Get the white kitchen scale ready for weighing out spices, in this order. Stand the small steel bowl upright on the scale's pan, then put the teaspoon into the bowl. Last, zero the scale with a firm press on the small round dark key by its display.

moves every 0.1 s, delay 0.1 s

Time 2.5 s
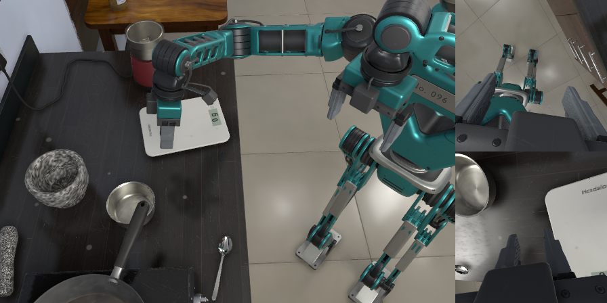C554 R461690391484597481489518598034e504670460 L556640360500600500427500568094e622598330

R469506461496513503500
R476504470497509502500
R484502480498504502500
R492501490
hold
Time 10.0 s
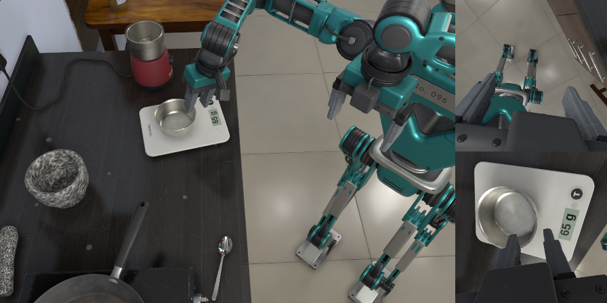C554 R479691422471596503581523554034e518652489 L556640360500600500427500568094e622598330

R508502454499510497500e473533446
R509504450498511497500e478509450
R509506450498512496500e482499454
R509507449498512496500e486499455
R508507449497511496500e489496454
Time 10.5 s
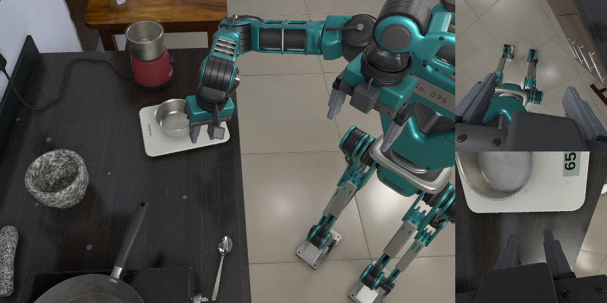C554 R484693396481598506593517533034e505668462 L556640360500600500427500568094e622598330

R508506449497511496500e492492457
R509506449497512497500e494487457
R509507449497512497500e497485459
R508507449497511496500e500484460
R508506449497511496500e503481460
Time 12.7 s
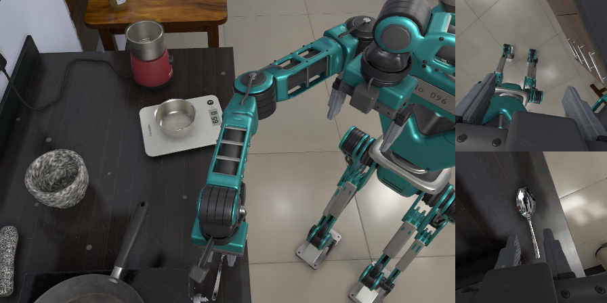C554 R495701327500600500598500480034e513657398 L556640360500600500427500568094e622598330

R500506500
R500513500
R501520500
R501522499
R501519500
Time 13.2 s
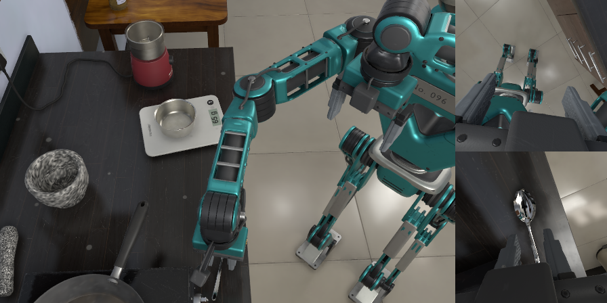C554 R496708327500600500598500480034e513659398 L556640360500600500427500568094e622598330

R501513499
R500506500
hold
R500500500
R500500500500500500466
R500500500
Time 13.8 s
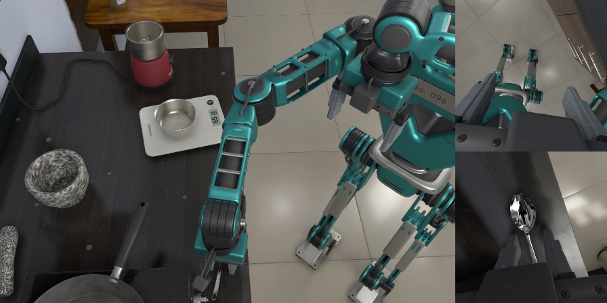C554 R496713327500600500598500480034e513662398 L556640360500600500427500568094e622598330

hold
hold
hold
hold
hold
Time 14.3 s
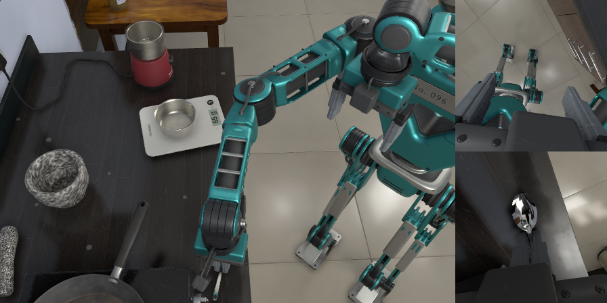C554 R496713327500600500598500479007e513662398 L556640360500600500427500568094e622598330

hold
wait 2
R500492500
R500482501499500500500
R498470506498500501500
R495463513496501501500
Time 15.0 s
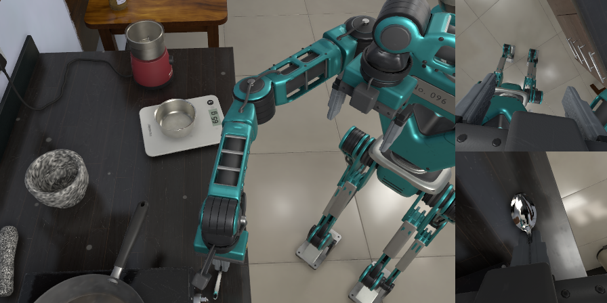C554 R496709327500600499598500480005e513660399 L556640360500600500427500568094e622598330

R491465525494501501500
R487472537493500501500
R484483545493500501500
R483491548494500501500
R483495549494500501500
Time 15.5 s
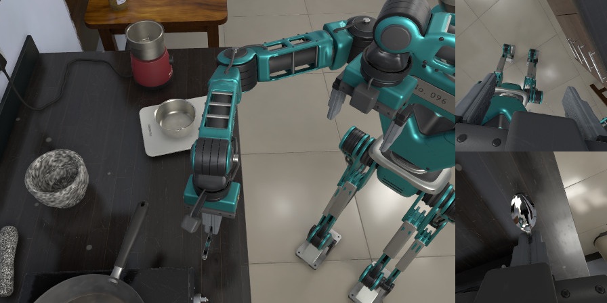C554 R491693340497599489598501479005e503656420 L556640360500600500427500568094e622598330

R483496549493500501500
R483496549493500501500
R483496549493500501500
R482496548493500501500
R482496549493500501500
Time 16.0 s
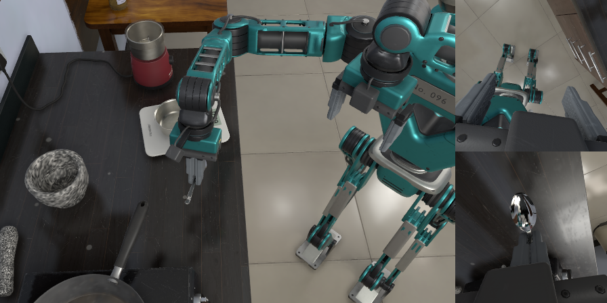C554 R481690367494597476598501479005e501658452 L556640360500600500427500568094e622598330

R483495549494500501500
R483495549493500501500
R483496548493500501500
R483496548493500501500
R483497546494501502500
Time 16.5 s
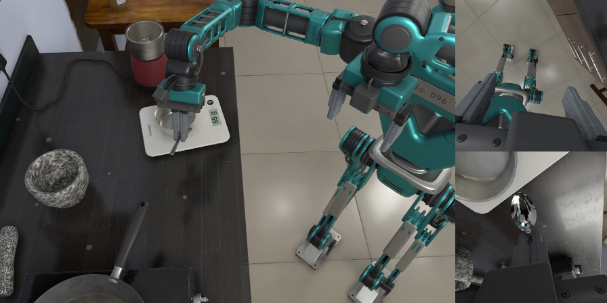C554 R471688396492592462598500478005e511657479 L556640360500600500427500568094e622598330

R485500542495501502500
R490505530496500501500
R494507518
R497505508
hold
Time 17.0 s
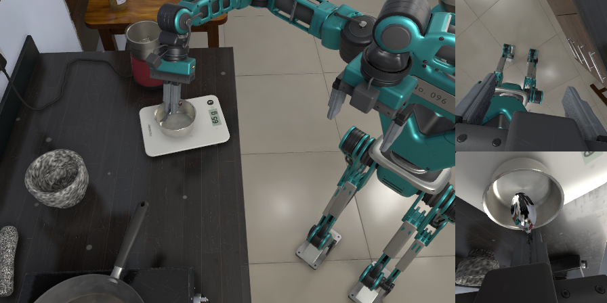C554 R464688415490588454598500478005e521653492 L556640361500600500427500568094e622598330

R500501500
hold
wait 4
R500499499
hold
R500500500
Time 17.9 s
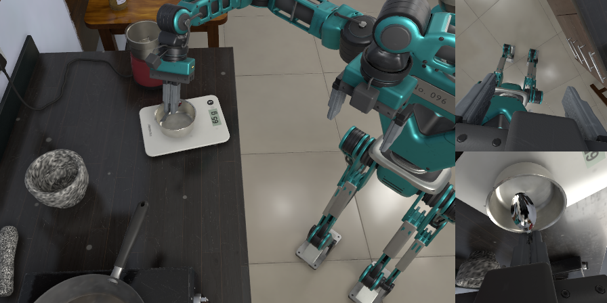C554 R464689416490588454598500478005e521653492 L556640360500600500427500568094e622598330

hold
R500504500
R501510500
R501517500
R501522500
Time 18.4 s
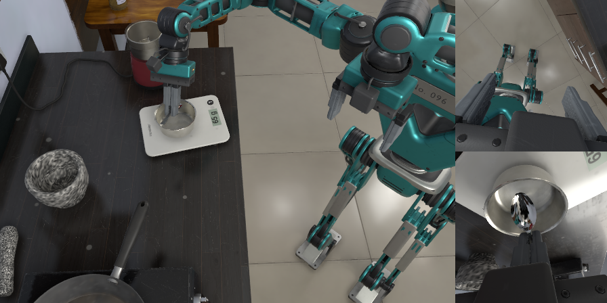C554 R464692416490588454598500478005e521653493 L556640360500600500427500568094e622598330

R500521499
R500516499
R501509500
R500503500
hold
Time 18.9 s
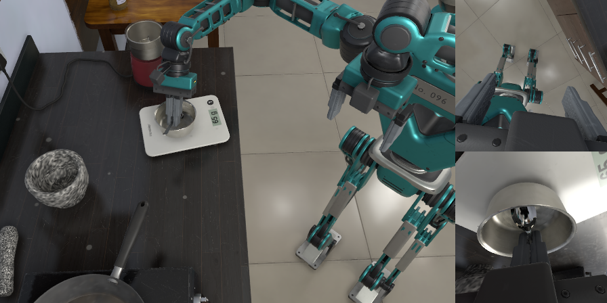C554 R464700415489588454598500478005e522653493 L556640360500600500427500568094e622598330

R500500500
hold
R500500500500500500510
hold
hold
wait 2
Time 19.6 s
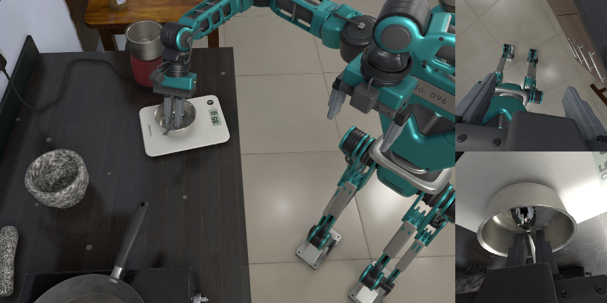C554 R464700415490588454598500478015e521653493 L556640360500600500427500568094e622598330

hold
R501494503
R502487507
R506481514505500499500
R510480520510500497485
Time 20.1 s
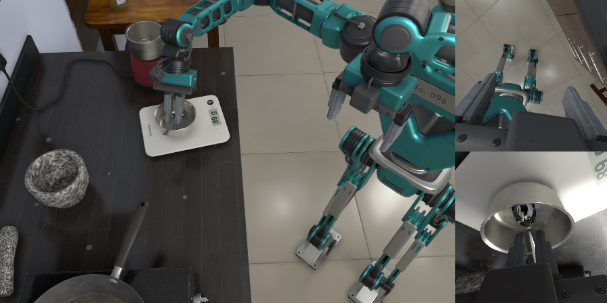C554 R464699416490588454598500478015e522653494 L556640360500600500427500568094e622598330

R517485526514500497500
R523494529516500496500
R527501529517500496500
R528507528517500496500
R527510526516500496500
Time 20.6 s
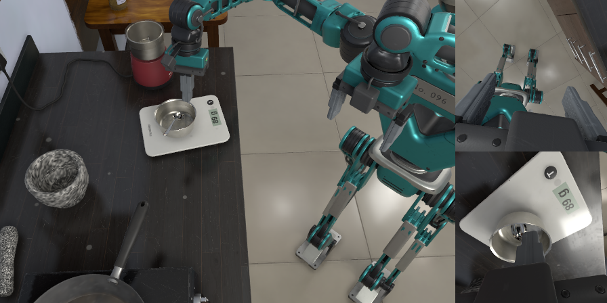C554 R475692431495597478598500478000e526650497 L556640360500600500427500568094e622598330

R525510522514500496500
R519509517510500497500
R513507511505500498500
R507504506502500499500
hold
